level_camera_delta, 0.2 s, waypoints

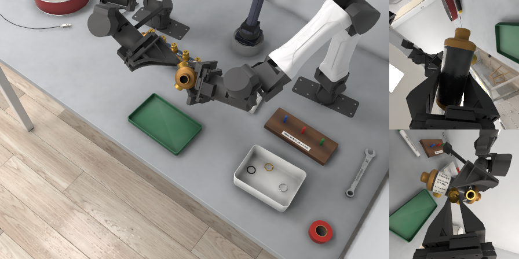R -32 832 715, 71 40 -58, 20 -90 -38, 19. L 5 856 693, -85 15 50, -22 76 -61, 52. Camera 1836, 2 85 52, 100 -2 0

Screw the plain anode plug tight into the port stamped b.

R500500500502501498496 L500500500500500500490
